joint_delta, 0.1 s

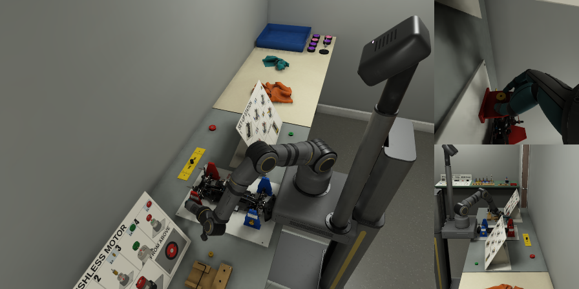R joints -43 61 8 86 89 -76 -76, 502 222 49, 29 -67 -68, 92 0 39, 17, tips 13 19 104, 13 60 106, 5 36 61. Torso joints 584. Base. Camera 74 822 1066, 32 -66 -68, -92 -39 -6

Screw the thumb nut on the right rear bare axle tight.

R590448566487593593305499t500500500i500500500m500500500 B500500500
